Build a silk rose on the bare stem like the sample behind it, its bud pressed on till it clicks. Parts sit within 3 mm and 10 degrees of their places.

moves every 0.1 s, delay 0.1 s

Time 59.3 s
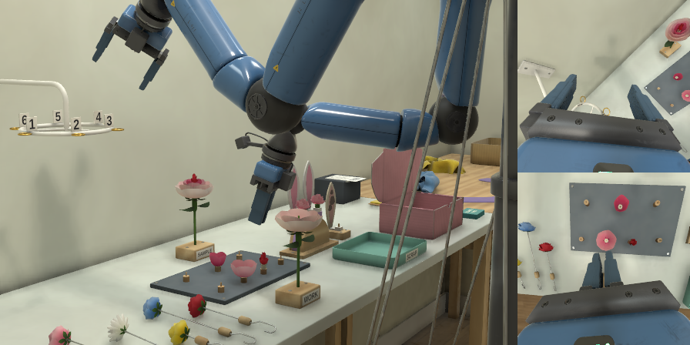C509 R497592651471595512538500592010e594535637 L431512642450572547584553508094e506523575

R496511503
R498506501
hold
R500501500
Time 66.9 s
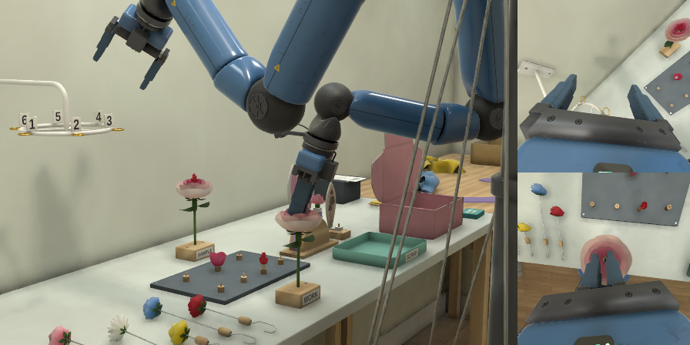C509 R517582631471595510533501594015e613534639 L431512642450572547584553508094e506523575

R500491500
R500484501501500500490
R497484503501501501500
R493487507500503502500
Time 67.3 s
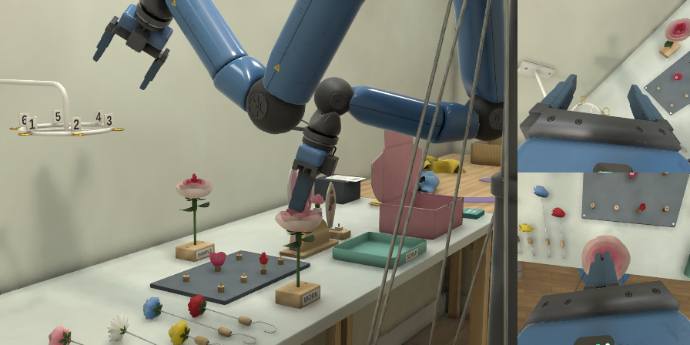C509 R517578631471595510533500594000e613534639 L431512642450572547584553508094e506523575

R484494517501508503500
R475501526503512504500
R469507532503514505500
R467512534503514505500
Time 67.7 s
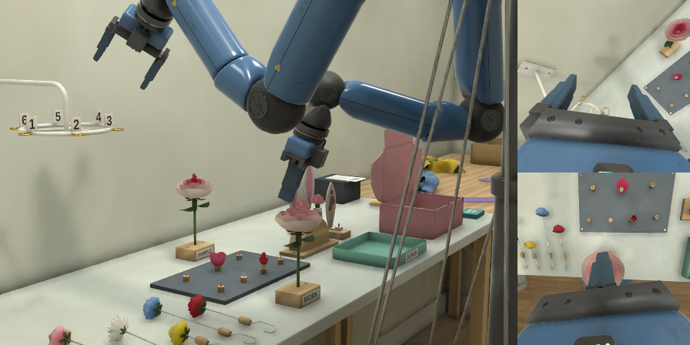C509 R511576638468593516543500590000e608535637 L431512642450572547584553508094e506523575

R468517534503514505500
R469520533503513505500
R470522533504511504500
R471524531504510504500
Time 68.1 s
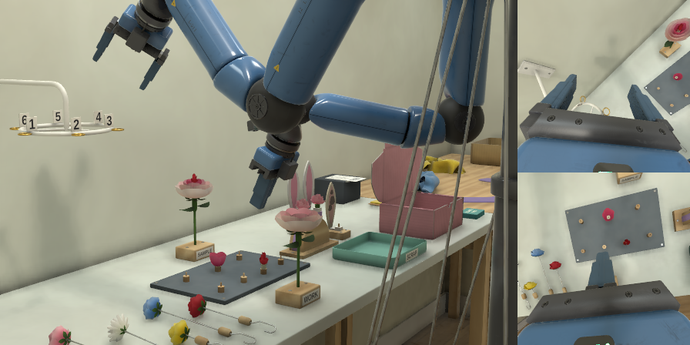C509 R496583653466590526561500579000e596535636 L431512642450572547584553508094e506523575

R473524528503510504500
R477521524502509503500
R484517517502505502500
R491513509
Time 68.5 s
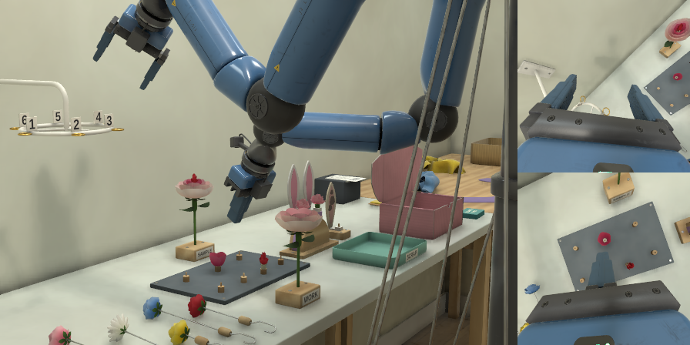C509 R485593666466587535573500569000e584534637 L431512642450572547584553508094e506523575

R496508505
R498504502500500500500
hold
R500500500
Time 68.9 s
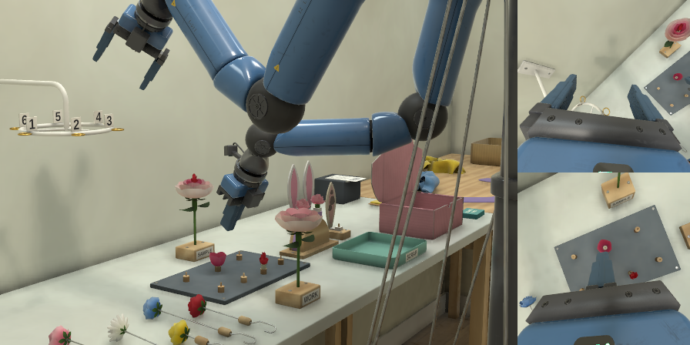C509 R482597669466587537573500568000e580534638 L431512642450572547584553508094e506523575

hold
hold
R499504502
R497510504
R494517507
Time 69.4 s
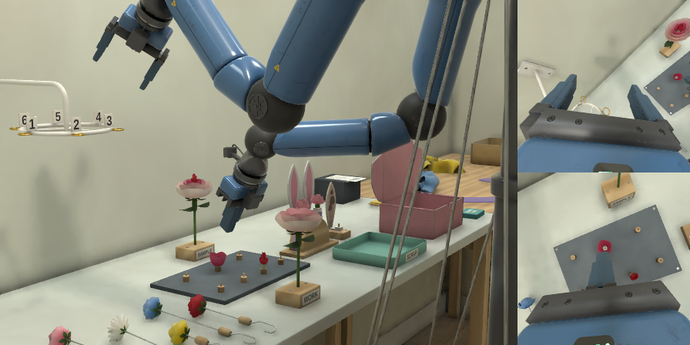C509 R481599670466587537573500568000e580534638 L431512642450572547584553508094e506523575

R491524510
R490525511
R491522509
R493516507
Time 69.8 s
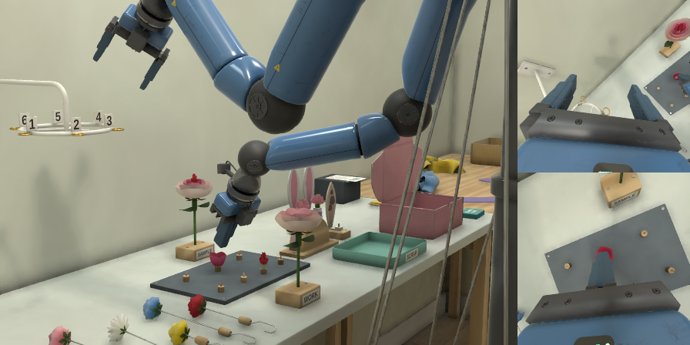C509 R478609674466587537573500568000e573532640 L431512642450572547584553508094e506523575

R496511505
R498506503
R499504501500500500513
R498502500
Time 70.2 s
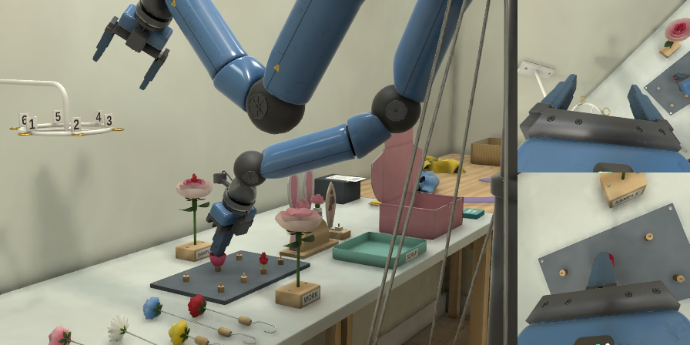C509 R476614676466587537573500568000e568530641 L431512642450572547584553508094e506523575

R499501500
hold
R500500500
hold
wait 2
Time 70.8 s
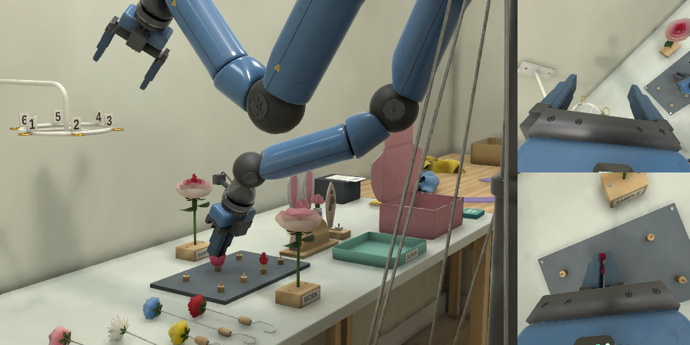C509 R475614676466587537573500568011e567530642 L431512642450572547584553508094e506523575

hold
R500499500
R500497500
R500492500
R500488500
R501483499
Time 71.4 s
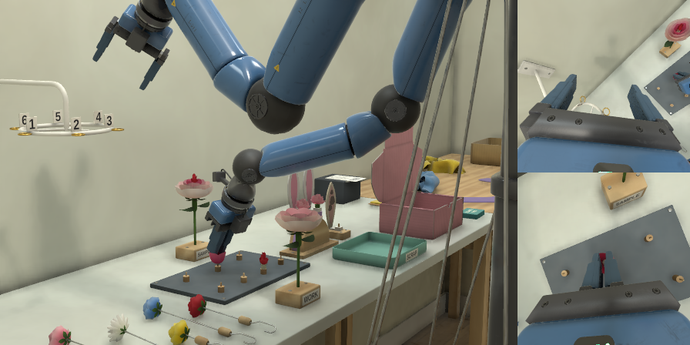C509 R475612676466587537573500568011e568530642 L431512642450572547584553508094e506523575

R503478497
R507470492500497500500
R512462487500494500500
R516458484500493500500
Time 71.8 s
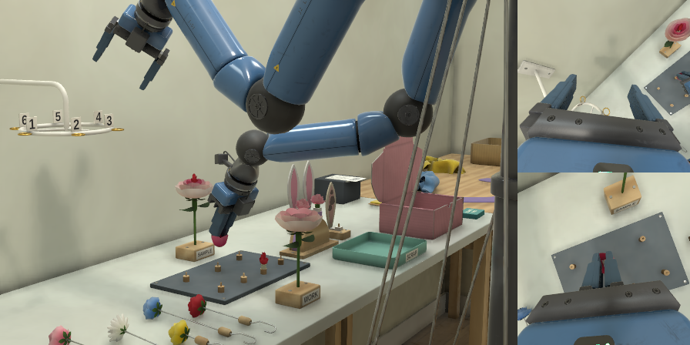C509 R477600674465587535571500570011e574532640 L431512642450572547584553508094e506523575

R518457482500493500500
R520459479500492500500
R521462477500492500500
R524466473500490500500
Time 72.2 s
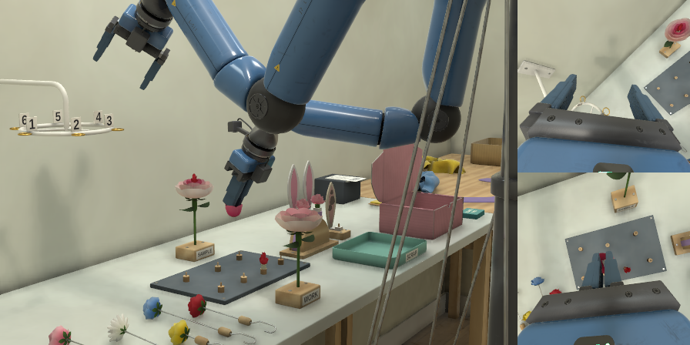C509 R486582665461587531563500578011e587535638 L431512642450572547584553508094e506523575

R527472470500488500500
R531480467500486500500
R533486465500484499500
R534493464500484499500
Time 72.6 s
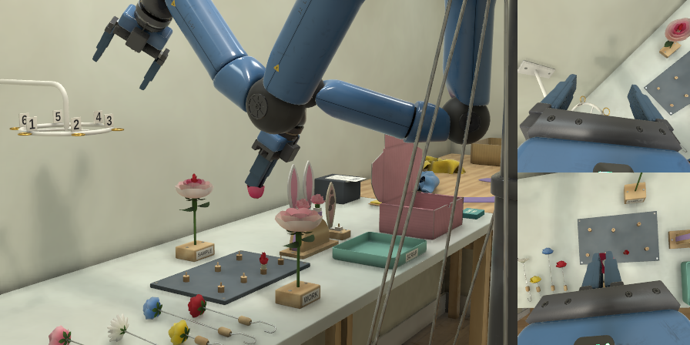C509 R498570651456587523546500589011e601535636 L431512642450572547584553508094e506523575

R534498463500484500500
R531502466500485500500
R527505471500487500500
R519508480499492500500
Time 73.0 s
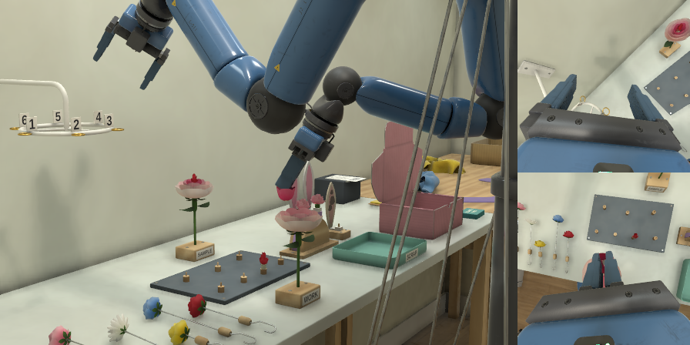C509 R512570636452587513525499597011e617533639 L431512642450572547584553508094e506523575

R511510488499497500500
R505509494
R502506498
hold
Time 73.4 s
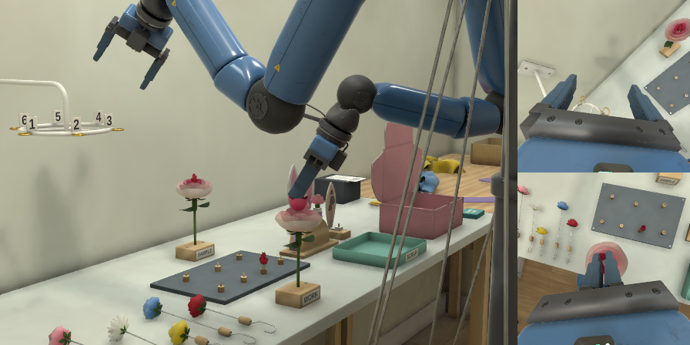C509 R517573631451587510520500598011e623531642 L431512642450572547584553508094e506523575

hold
hold
R501502499
R501505499
R501505500
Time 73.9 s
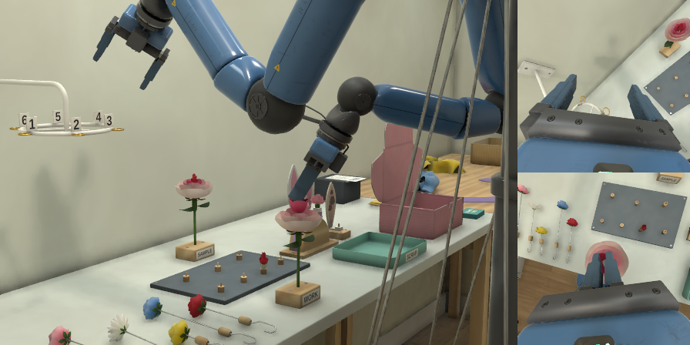C509 R517574631451587510520500598011e623531642 L431512642450572547584553508094e506523575

R500504500
R500505500
R500505500
R500507500
